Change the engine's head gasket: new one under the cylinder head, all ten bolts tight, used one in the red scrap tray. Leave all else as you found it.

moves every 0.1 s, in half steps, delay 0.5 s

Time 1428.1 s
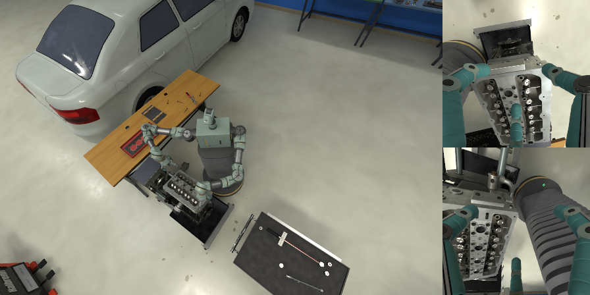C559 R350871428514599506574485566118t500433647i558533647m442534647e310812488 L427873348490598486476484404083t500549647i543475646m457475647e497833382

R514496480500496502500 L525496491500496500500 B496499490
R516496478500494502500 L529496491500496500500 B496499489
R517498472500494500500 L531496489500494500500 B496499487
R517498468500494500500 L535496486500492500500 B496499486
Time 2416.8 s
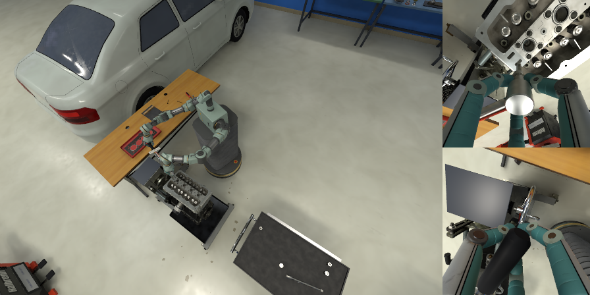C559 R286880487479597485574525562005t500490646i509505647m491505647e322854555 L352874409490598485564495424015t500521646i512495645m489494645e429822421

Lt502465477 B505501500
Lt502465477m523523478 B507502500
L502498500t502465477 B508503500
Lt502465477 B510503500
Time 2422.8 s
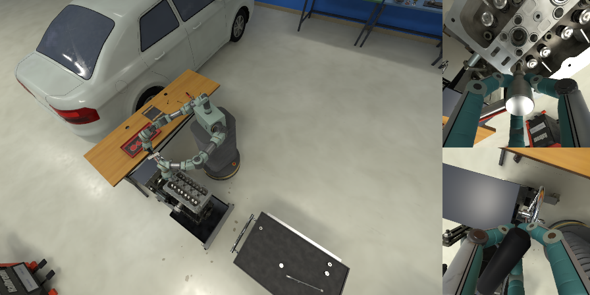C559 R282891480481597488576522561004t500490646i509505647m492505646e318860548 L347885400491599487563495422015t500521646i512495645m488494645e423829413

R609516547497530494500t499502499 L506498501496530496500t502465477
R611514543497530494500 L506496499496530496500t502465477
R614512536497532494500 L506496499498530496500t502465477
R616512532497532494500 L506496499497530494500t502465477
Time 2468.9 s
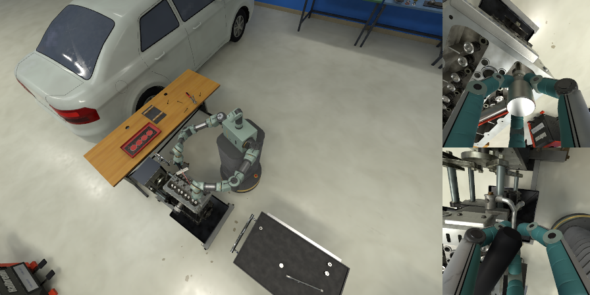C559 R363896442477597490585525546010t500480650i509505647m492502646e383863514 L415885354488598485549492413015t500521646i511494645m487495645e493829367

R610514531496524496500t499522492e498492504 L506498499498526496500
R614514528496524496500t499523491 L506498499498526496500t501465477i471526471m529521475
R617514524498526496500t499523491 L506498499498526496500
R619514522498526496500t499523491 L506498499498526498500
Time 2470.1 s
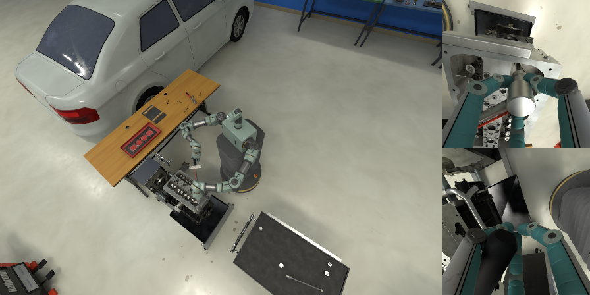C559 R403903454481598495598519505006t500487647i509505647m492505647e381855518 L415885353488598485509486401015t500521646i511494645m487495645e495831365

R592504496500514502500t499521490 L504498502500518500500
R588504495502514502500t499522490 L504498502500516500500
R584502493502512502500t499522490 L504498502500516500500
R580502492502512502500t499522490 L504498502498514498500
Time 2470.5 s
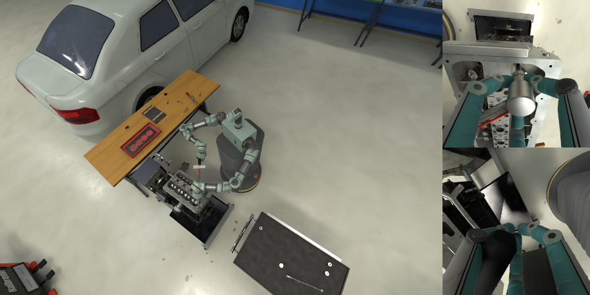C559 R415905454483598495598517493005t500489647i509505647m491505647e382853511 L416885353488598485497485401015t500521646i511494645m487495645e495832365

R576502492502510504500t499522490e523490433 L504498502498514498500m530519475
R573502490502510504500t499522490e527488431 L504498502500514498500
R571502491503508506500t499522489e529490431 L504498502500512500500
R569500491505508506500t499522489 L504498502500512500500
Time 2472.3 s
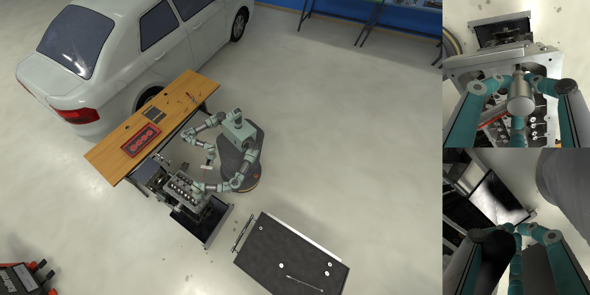C559 R437907451487599496596511473005t500488647i509505647m491505647e388849491 L416885353488598486476483404015t500521646i511494645m487495645e495833365

R501450508t499507495 L507472505500498500500
R505454508t499506496 L507466505500500500500
R489454509500496504500t499504496m500497499 L507462507500496500500
R469454509502490502500t499502498 L505458508500490502500
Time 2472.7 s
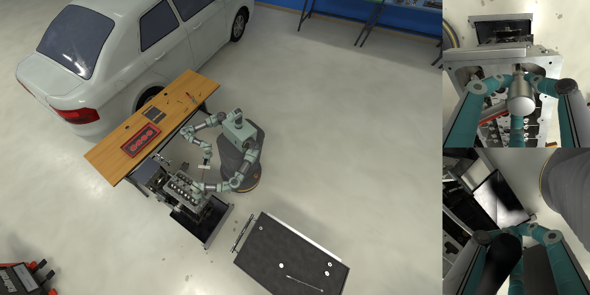C559 R427906454486599496598513485000t500497644i509507647m491507647e384851502 L415885353489598486488484402015t500521646i511495645m488494645e493832366

R447454512502484502500t499500498m501495498 L503458508500484502500
R435454509502482502500t499499499e488498554 L503460508500482504500
R424454506500480504500t499499500m501495499 L503462510500478504500
R418454503500476504500t499499501 L505464510500476504500
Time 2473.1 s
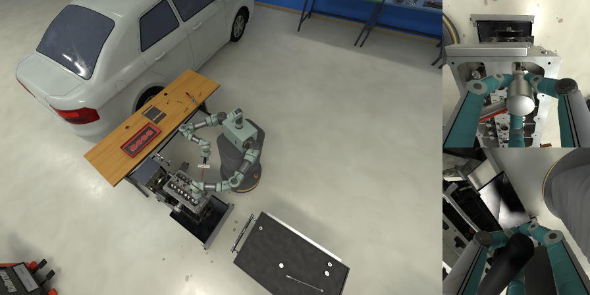C559 R424899455482598496598517490001t500499643i509508647m491508648e383844504 L416882354490599486492485401015t500521646i512495645m489494645e492830367

R407458498503472506500t499499501 L505470508502474504500
R397464493503470506500t499498501m501496499 L503476506502472504500
R386470484503468506500t499498500m501496498 L502484504503468506500
R379474474503466506500t499499500m501496498e499544512 L500490502503466506500
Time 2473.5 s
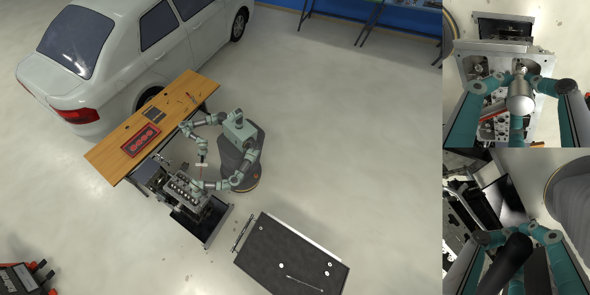C559 R415891457482598496598518500002t500496644i510506647m491507647e381840513 L416875355490598486501486401015t500521646i512496645m489494645e492825368

R376476467503464506500t499500500e502542496 L502494502503464506500
R379476460503464508500t499501500e504534477 L502494502503464506500
R382474452503464508500t499501500e506524461 L504494502503464506500e491490507
R386472446503464508500t499501499m500497500e509514447 L504494502503464506500
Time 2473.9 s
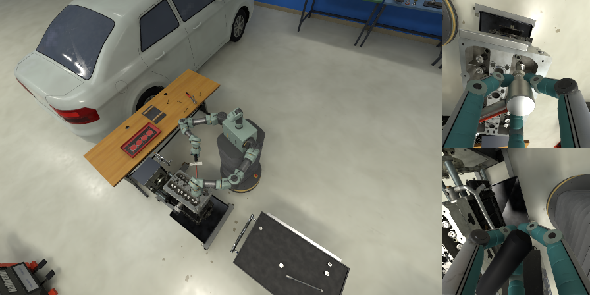C559 R400885456480598495597520514003t500493645i509506647m491506647e380841520 L416871355490598486515487402015t500521646i512496645m489494645e492822368

R387470437501464508500t499502499 L502494500503464506500i471526470m528521475
R397472436501466508500t499502499 L502494502503466506500
R420478446501472506500t499502499 L502494502502474504500
R446482461501480506500t499502499 L504494502502482502500
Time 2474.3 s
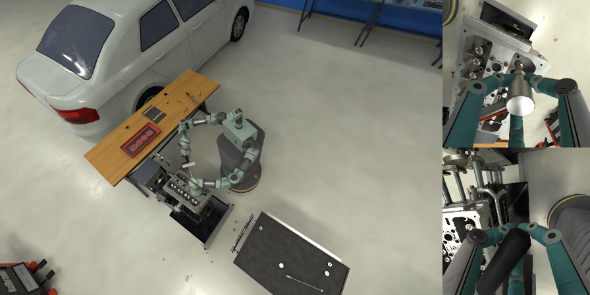C559 R379882451479598492591522534004t500490646i509505647m492505646e380847521 L416871356490598485536490407015t500521646i512496645m489494645e492821369

R467484473498486504500t499502499 L504494502502488502500
R478484480498492504500t499502499 L504494502500490502500
R489488489t499502499
R498490496498498502500t499502499 L504494502
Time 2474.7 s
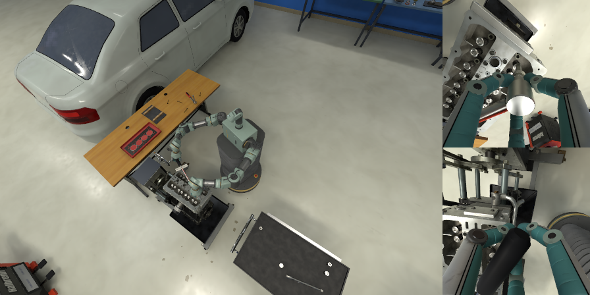C559 R356878439478597489580524555005t500489647i509505647m491505647e382850507 L415871356490598485558494419015t500521646i512495645m489494645e493818370

Rt499503499m502496499
Rt499503499
Rt499503500
Rt499503499
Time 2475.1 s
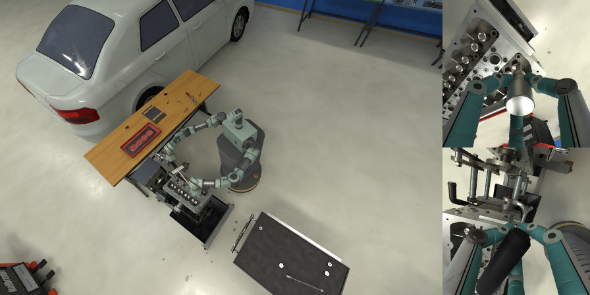C559 R349876434478597488574525562005t500489646i509505647m490505647e384850501 L415871355490598485564495424015t500521646i512495645m489494645e492818370

R504494502t499503499m503496498 B499500500
Rt499503499 B498499500
Rt499503499 B496499500
Rt499503498m503496498 Li470525471m527522475 B494499500
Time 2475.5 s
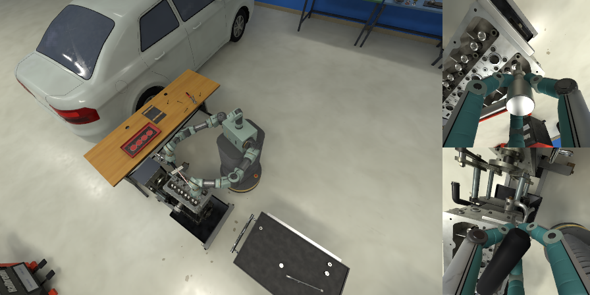C559 R349876434477596488574526563005t500490647i509505647m490505647e384850501 L415871355490598485565495424015t500521646i512495645m489494645e492818370

Rt499503498 B492498500
Rt499503498 B491498500
Rt499502499 B490498500
Rt499502499 B490498500
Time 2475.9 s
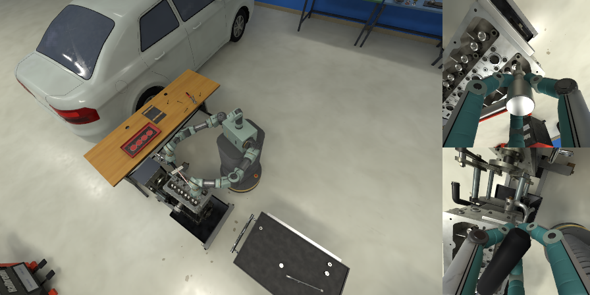C559 R349876434477596488574526563005t500490647i509505647m491506647e384850501 L415871355490598485565495424015t500521646i512496645m489494645e493818370

Rt499502499m502495498 B490497500
Rt499502499 B489497500
Rt499502499 B489497499
Rt499502499 B490498499
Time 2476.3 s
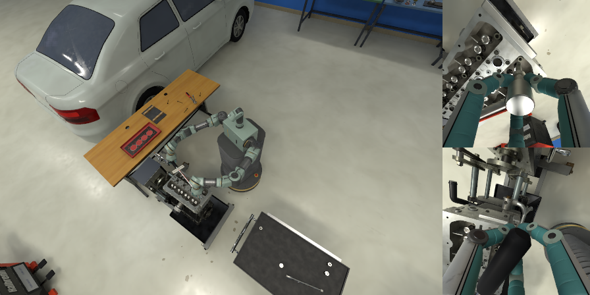C559 R351876436477596487574526563004t500490646i509505647m491506647e386850504 L417871358490598485565495424015t500521646i512495645m488494645e495818372

Rt499503499 B491498500
Rt499503499 B491498500
Rt499503499 B492498500
Rt499503499 B494499500
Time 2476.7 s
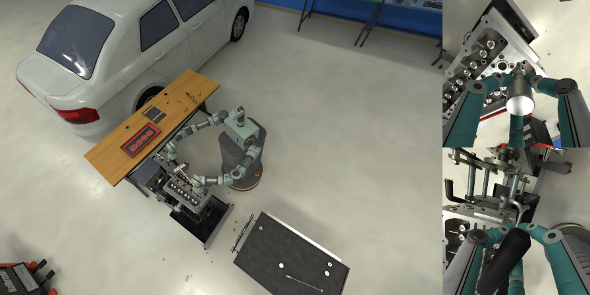C559 R353876440477596487574526563004t500490647i509505647m491505646e389850508 L420871362490598485565495424015t500521646i512495645m488494645e498818376

Rt499503498 B496499500
Rt499503498
Rt499502498
Rt499502499 B498500500
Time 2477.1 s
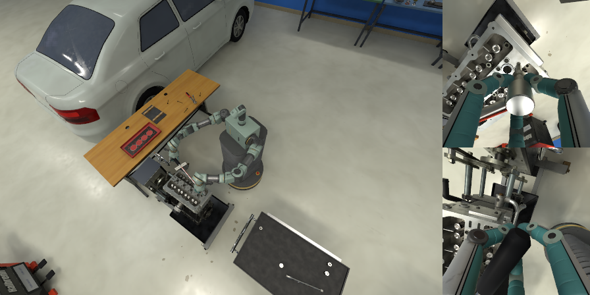C559 R356876443477596487574526562004t500490647i509505647m491505646e392850511 L422871365490598485565495424015t500521646i512495645m488494645e500818379

Rt499502499 B495499500
Rt499503499 B493498500
Rt499503499 Lt501465477i470524470m527522475 B492498500
Rt499503499 B490498500
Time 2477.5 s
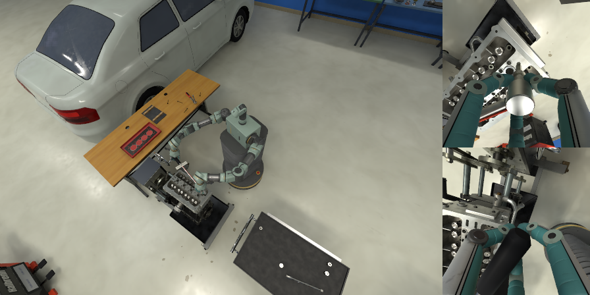C559 R357876444477596487574526562004t500490646i509505647m491505646e392850512 L423871366490598485565495424015t500521646i512495645m488494645e500818380

Rt499503499 B490498500
Rt499503499 B491497500
Rt499503499 B493498500
Rt499503499m501496499 B494499500
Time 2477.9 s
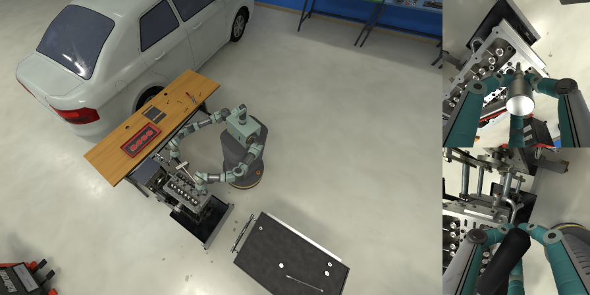C559 R358876445477597488574526563004t500490646i509505647m491505646e393850513 L424871367490598485565495424015t500521646i512495645m488494645e502818381

Rt499503499
Rt499503499
Rt499503499
Rt499503499
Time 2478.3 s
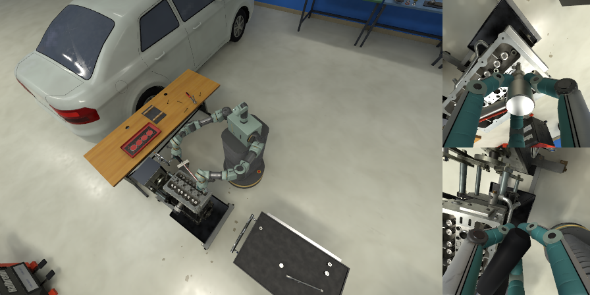C559 R360876449477596487574526562004t500490646i509505647m491505646e395850516 L427870370490598485565495424015t500521646i512495645m488494645e504818384

Rt499503499
Rt499503499
Rt499503498
Rt499503498
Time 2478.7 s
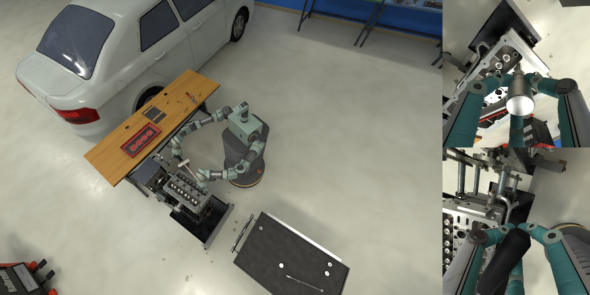C559 R361876450477596487574526562004t500490647i509505647m491505647e397850517 L428871372490598485565495424015t500521646i512495645m488494645e505818386

Rt499503498
Rt499503499 Lt501465477i469524470m526523475
Rt499503499
Rt499503499
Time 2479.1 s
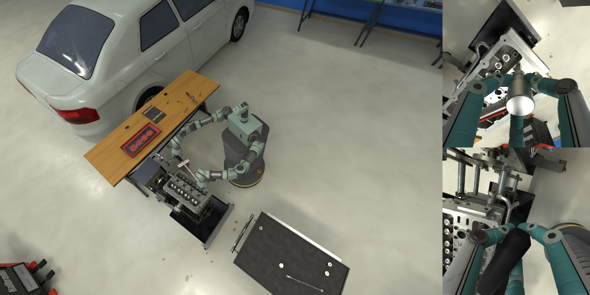C559 R361876450477596487574526563005t500490647i509505647m491505647e396850517 L428871371490598485565495424015t500521646i512495645m488494645e505818385

R504496504500500500500t499503499
R503508506t499503499 L503508506
R501524510502500498500t499503499 L501526510502500498500
R499544508502500498500t499503498 L499548508
R496556500502500498500t499503498m502496499 L496560500
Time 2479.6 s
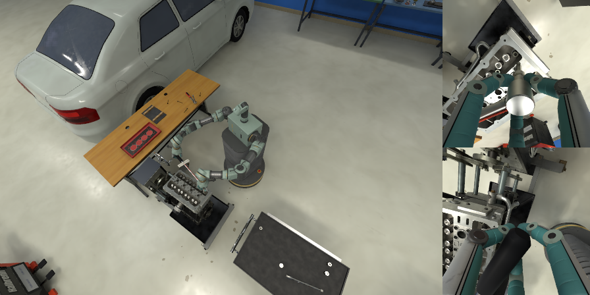C559 R361876450477596487574526562004t500490647i509505647m491505647e396850517 L428871371490598485564495424015t500521646i512495645m488494645e505818385

R498554496t499503498 L498554496
R500538496t499502499 L500538496
R504516500t499502499m502496498 L502516498
R504500502t499502499
Rt499503499
